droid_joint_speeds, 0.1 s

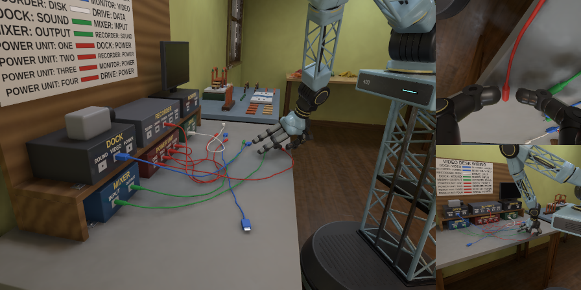R joints -29 59 -33 145 -11 -26 11, 437 -129 14, 17 -36 -92, 97 22 10, 20, tips 0 -23 158, 30 125 157, 0 21 160, -30 125 157. Torso joints 583. Camera 847 884 421, -12 -93 -35, -99 12 2

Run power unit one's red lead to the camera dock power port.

[0.03, 0.09, 0.03, -0.04, 0.02, -0.04, 0.01, 0.87, 0.000, 0.000, 0.000, 0.000, 0.000, 0.000, 0.000, 0.000, 0.000, 0.000, 0.000, 0.000, 0.000]
